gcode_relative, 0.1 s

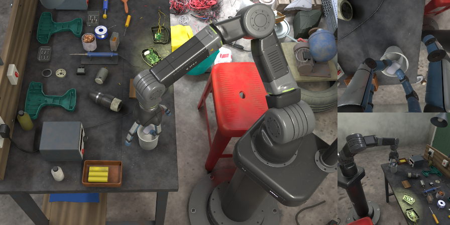R 288 -352 102, 0 0 -100, 9 100 0, 19, tips 0 -17 146, 90 0 145, 0 18 146, -91 0 144. Camera 763 106 1293, -41 -32 -85, -68 73 5

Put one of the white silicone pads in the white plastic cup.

G91 G1 X-0.4 Y0.2 Z-1.8 A0.0 B0.0 C0.0 S4.1
